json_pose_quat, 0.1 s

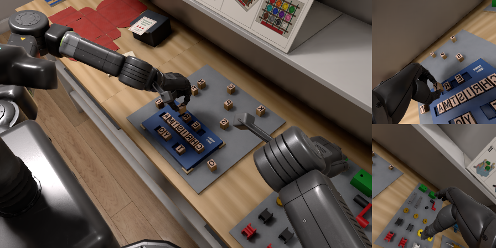R 434 -210 1032, 0 0 -100, 100 0 0, 96, tips 15 -12 123, 21 106 124, 4 106 125, -13 107 122, -28 104 102. L 451 227 860, 0 -1 -100, -100 0 0, 9, tips 15 -30 124, 16 -62 126, 7 -45 63, -10 -43 56, -22 -42 51. Base. Camera 115 -338 1612, 32 52 -79, 77 -63 -11
{"right": {"position": [0.434, -0.210, 1.032], "rotation": [0.001, -0.707, -0.707, 0.001], "gripper": 0.096, "thumb": [0.015, -0.012, 0.123], "index": [0.021, 0.106, 0.124], "middle": [0.004, 0.106, 0.125], "ring": [-0.013, 0.107, 0.122], "little": [-0.028, 0.104, 0.102]}, "left": {"position": [0.451, 0.227, 0.860], "rotation": [0.003, 0.708, -0.706, 0.001], "gripper": 0.009, "thumb": [0.015, -0.030, 0.124], "index": [0.016, -0.062, 0.126], "middle": [0.007, -0.045, 0.063], "ring": [-0.010, -0.043, 0.056], "little": [-0.022, -0.042, 0.051]}, "base": [0.000, 0.000, 0.000]}

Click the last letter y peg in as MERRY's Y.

{"right": {"position": [0.434, -0.211, 1.032]}, "left": {"position": [0.451, 0.228, 0.858], "rotation": [0.003, 0.707, -0.707, 0.000], "gripper": 0.000, "thumb": [0.016, -0.039, 0.122], "index": [0.017, -0.053, 0.123], "ring": [-0.010, -0.042, 0.056], "little": [-0.021, -0.041, 0.051]}}
